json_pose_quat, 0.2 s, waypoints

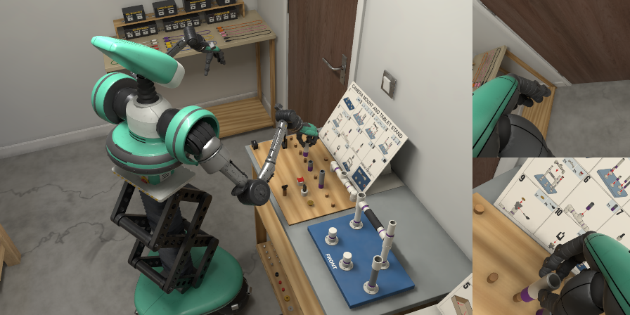R 510 -354 112, 1 0 -100, 88 -47 1, 11, tips 16 36 123, 25 61 125, 4 61 124, -10 40 62, -21 40 55. L 533 157 307, 0 0 -100, -100 0 0, 96, tips 15 12 123, 21 -106 124, 4 -106 125, -13 -107 122, -28 -104 102. Base. Camera -707 -1075 1298, 55 51 -66, 63 -77 -7
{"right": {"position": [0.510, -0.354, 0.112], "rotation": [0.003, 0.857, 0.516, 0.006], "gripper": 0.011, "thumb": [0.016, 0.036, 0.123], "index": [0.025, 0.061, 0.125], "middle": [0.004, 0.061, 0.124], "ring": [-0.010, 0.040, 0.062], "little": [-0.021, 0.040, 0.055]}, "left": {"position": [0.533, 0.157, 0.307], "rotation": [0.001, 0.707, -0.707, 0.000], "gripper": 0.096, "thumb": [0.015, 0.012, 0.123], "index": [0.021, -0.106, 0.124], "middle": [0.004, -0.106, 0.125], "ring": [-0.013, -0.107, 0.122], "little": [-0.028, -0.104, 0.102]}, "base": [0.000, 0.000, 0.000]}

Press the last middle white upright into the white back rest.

{"right": {"position": [0.497, -0.377, 0.158], "rotation": [0.003, 0.857, 0.516, 0.004], "gripper": 0.000, "thumb": [0.018, 0.059, 0.113], "index": [0.021, 0.047, 0.119], "middle": [0.005, 0.050, 0.119], "ring": [-0.010, 0.040, 0.060], "little": [-0.021, 0.040, 0.053]}}
